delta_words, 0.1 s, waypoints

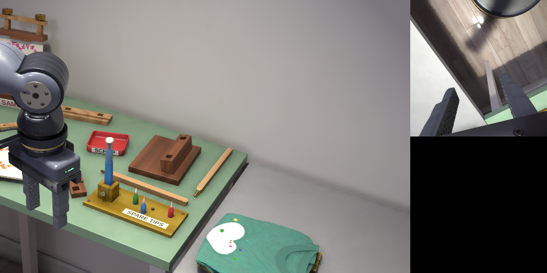R -187 597 711, 0 100 -1, -79 0 62, 54. Camera 850, 6 52 85, 99 -11 0

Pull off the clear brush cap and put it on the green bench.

R right 11 down 1 away 72 cw 10 close 4
